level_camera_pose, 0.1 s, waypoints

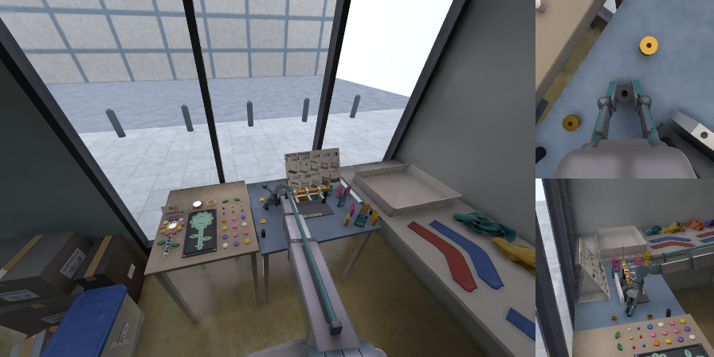R -8 832 826, -40 86 33, 63 0 78, 21. Base. Camera 823, 0 60 80, 100 0 0
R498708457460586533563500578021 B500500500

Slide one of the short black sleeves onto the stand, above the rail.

R499693456460586532562500578000
